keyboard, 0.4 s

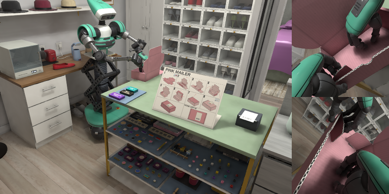R 2 727 1923, 13 99 -7, 64 -3 77, 17, tips 15 34 122, 20 63 124, 4 68 125, -13 68 122, -27 70 109. L -2 688 2068, 4 100 -2, -83 4 56, 22, tips 15 -36 125, 21 -78 126, 4 -67 126, -13 -58 122, -27 -53 109. Base. Camera 1594, 1 44 90, 100 -3 0

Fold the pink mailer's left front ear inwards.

R> z9 L> f1 s1 x22 thumb 3 -24 -12 index 0 16 -2 middle 0 9 -3 ring 0 -10 0 little 0 -15 0
